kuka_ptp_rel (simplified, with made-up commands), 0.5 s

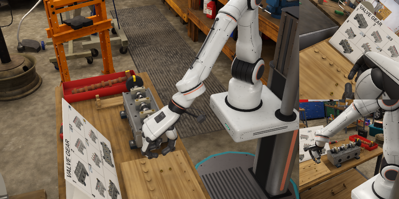R joints -34 7 122 -52 28 58, 541 272 76, -1 -1 -100, 99 10 -1, 2, tips 24 49 155, 25 84 157, 9 61 105, -14 57 94, -30 56 84. Torso joints 472. Base. Camera 758 1172 958, -17 -81 -56, -97 24 -5

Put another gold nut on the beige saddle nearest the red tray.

PTP_REL {A1 2.52, A2 2.69, A3 1.03, A4 9.14, A5 -10.31, A6 -12.47}
GRIP(1.7)
